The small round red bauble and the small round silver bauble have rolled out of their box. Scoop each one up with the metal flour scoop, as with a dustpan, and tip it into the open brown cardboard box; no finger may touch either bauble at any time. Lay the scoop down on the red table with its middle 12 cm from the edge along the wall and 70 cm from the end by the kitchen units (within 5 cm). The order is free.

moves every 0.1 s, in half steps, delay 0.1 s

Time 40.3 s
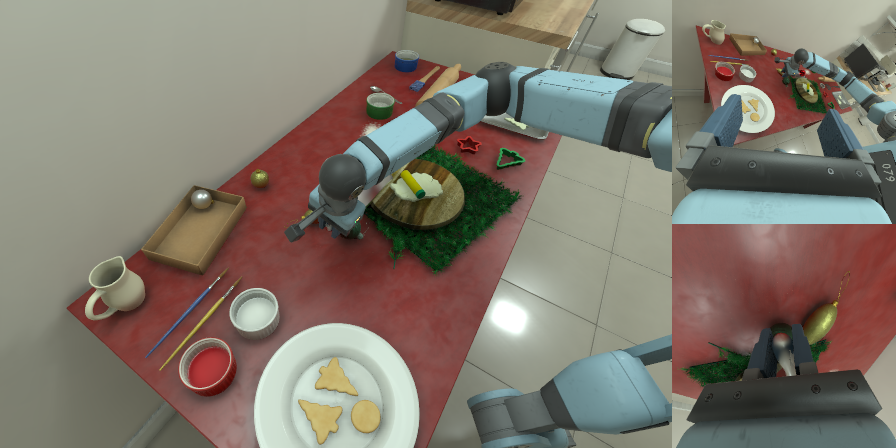C550 R497644366489597523419478555022e581595416 L521560226466527590582462542094e590604122

R438502476501464501500
R437502474500464503500
R437502474500464503500
R438502473501464501500
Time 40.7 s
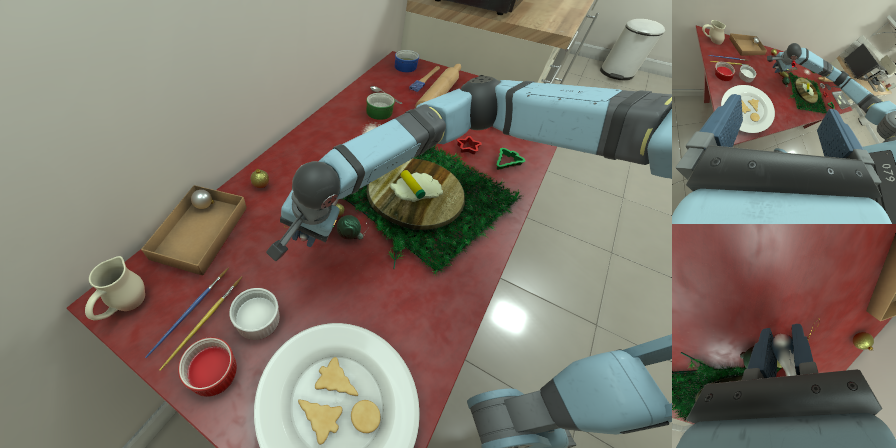C550 R483644360482597519408477530022e573599410 L521560226466527590582462542094e590604122

R438502473501462501500
R437502474500462503500
R438502476500464503500
R440502474500464503500
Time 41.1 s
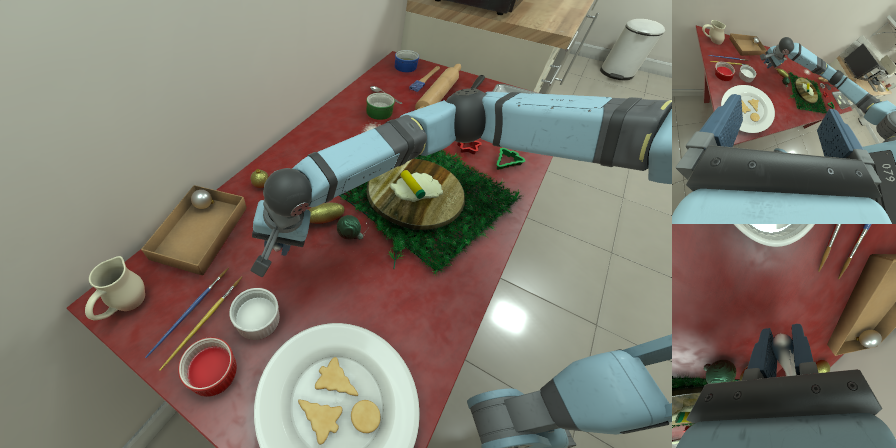C550 R469645354476596513403476502022e565601402 L521560226466527590582462542094e590604122

R438502473499464501500
R438502473499464501500
R438502473500462503500
R440502474499464501500
